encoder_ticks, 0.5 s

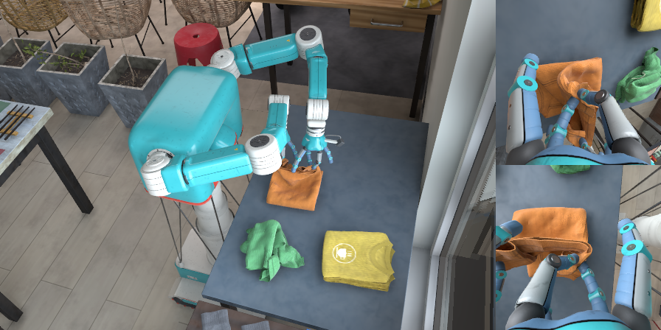R joints 105 4 -83 89 103 -95 -32, 296 57 130, 0 -32 -95, -71 66 -22, 0, tips 0 -7 122, 75 0 121, 0 6 124, -75 0 122. L joints 94 47 -88 107 -78 58 30, 424 60 130, -1 -32 -95, 71 -67 22, 1, tips 0 7 123, 76 0 122, 0 -7 123, -75 0 122. Torso joints 414. Base. Camera 700 -1000 1369, -30 60 -74, 94 32 -12
3247,2091,1099,3055,3223,967,1686,0,0,-7,122,75,0,121,0,6,124,-75,0,122,3121,2585,1046,3263,1163,2704,2385,1,0,7,123,76,0,122,0,-7,123,-75,0,122,414,0,0,2048

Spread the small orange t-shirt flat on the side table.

3238,2080,1093,3044,3212,977,1685,0,0,22,97,76,0,121,0,-35,79,-76,0,122,3115,2589,1037,3270,1148,2699,2389,0,0,-23,96,76,0,122,0,32,81,-75,0,122,414,0,0,2048
